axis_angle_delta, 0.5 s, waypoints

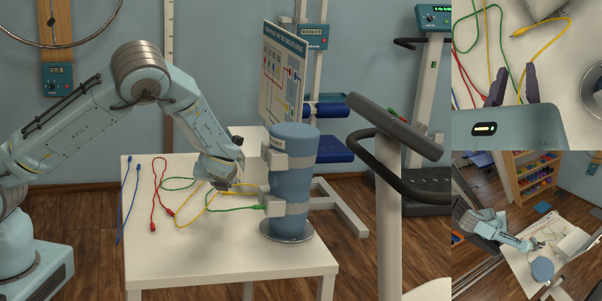R 478 -394 80, 71 7 -70, 7 -100 -2, 32. Base. Camera -817 -719 673, 91 23 -35, 26 -96 4

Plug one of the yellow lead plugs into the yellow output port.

position: 3.5 0.1 -3.5; rotation: 0.04 -0.47 0.88 7.4
base: 0.0 0.0 0.0
